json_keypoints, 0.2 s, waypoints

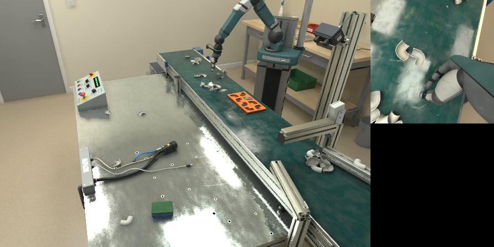R 386 -365 962, 60 20 -78, -67 -42 -62, 3, tips 18 24 125, 20 44 119, 5 40 64. Base. Camera 2286 436 1774, -74 -41 -53, -48 88 0
{"arm": {"points": [314.8, -388.8, 1055.7, 394.2, -360.6, 969.5, 378.7, -370.2, 955.2], "thumb": [18.4, 24.1, 125.0], "index": [20.0, 44.3, 119.1], "middle": [5.3, 40.2, 64.1]}, "base": [0.0, 0.0, 0.000]}

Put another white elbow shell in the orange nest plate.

{"arm": {"points": [275.5, -406.8, 1052.5, 362.9, -407.2, 969.4, 344.8, -410.8, 953.9], "thumb": [18.5, 24.2, 125.0], "index": [20.5, 44.5, 119.0], "middle": [5.4, 40.2, 64.0]}}
